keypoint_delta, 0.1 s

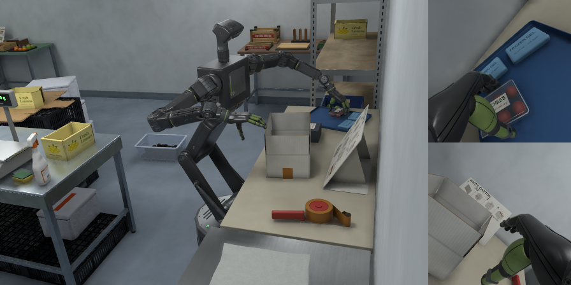R 109 780 1744, 50 87 -4, 86 -50 -8, 96, tips 15 -12 123, 21 106 124, 4 106 125, -12 107 121, -28 104 102. L 689 1014 2459, -1 100 0, -76 -1 65, 88, tips 15 5 124, 21 -98 125, 4 -98 126, -12 -99 122, -28 -99 105. Base. Camera 1845, -4 42 90, 100 9 0

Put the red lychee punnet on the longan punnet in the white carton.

R499500500505498499497502500t499500500i500499500m500500500r500500500l500500500 L499508500498501503505501497t500500500i500500500m500500500r500500500l500500500 B500500500
